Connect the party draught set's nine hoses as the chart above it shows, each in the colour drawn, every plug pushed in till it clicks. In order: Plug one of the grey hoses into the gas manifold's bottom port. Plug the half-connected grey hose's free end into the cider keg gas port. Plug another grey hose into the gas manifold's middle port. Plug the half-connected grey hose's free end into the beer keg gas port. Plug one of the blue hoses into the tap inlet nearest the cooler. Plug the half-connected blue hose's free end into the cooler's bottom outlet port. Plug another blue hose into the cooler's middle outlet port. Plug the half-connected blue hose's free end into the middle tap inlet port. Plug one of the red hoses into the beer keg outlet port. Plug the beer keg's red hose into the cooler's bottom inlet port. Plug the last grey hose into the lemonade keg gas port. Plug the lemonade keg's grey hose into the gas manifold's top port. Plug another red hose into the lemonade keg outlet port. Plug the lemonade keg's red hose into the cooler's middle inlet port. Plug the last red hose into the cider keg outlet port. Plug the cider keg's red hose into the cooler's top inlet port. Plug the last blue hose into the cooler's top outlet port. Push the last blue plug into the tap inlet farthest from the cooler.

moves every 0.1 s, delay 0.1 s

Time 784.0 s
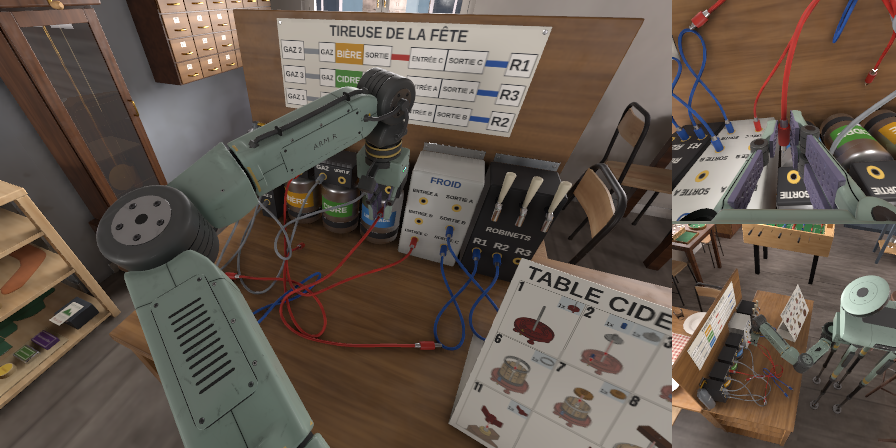C539 R524590381509598517410501543015e452554314

R507501524
R504505512
hold
hold
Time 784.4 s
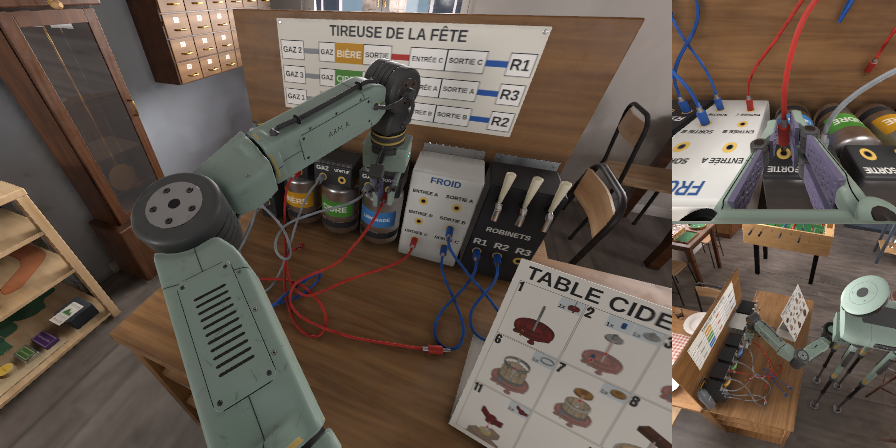C539 R526590387508598519408500539015e456554317

hold
R500500500
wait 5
R501500502
R502500504500499500500
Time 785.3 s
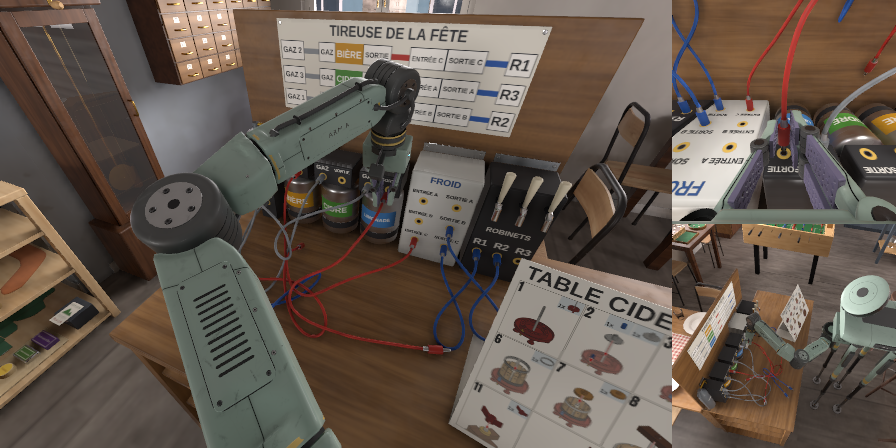C539 R526590387508598519408500539015e457555317

R503500505
R503500505
R503500506
R502500507
